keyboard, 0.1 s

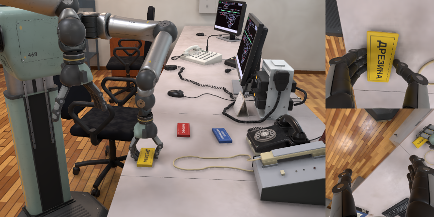R -252 367 891, 0 100 0, 75 0 66, 126, tips 0 -75 145, 23 74 147, 0 74 147, -23 74 147. L -64 649 1107, 0 100 1, 100 0 -7, 58, tips 0 39 145, 23 -37 147, 0 -37 146, -23 -37 146. Camera 666, 0 38 93, 100 0 0

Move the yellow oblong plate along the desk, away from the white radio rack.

L> r5 z2 thumb 0 1 0 index 0 -2 0 middle 0 -2 0 ring 0 -3 0
